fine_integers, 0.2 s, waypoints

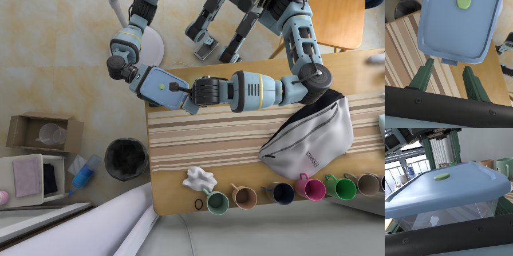R 580 88 892, -22 98 5, 98 22 0, 103. L 560 185 936, 7 -30 -95, -98 -20 0, 52. Camera 732 340 1861, -11 -8 -99, -63 78 0
58045,8763,89162,-10143,-12606,-10663,10332,55962,18492,93618,22616,-18516,3644,5187

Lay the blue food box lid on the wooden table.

58042,8723,89132,-10156,-12657,-10666,9340,56007,18282,93018,22692,-18420,3689,5187
